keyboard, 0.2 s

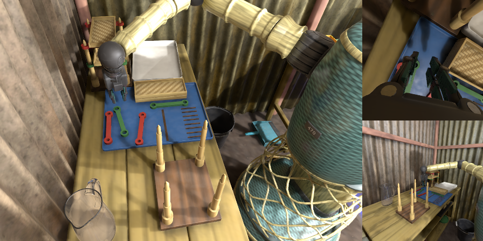R -232 691 761, -9 97 23, 93 0 37, 30. Camera 766, 3 74 67, 100 -4 0

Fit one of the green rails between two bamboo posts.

> d3 r6 s17 k1 x5
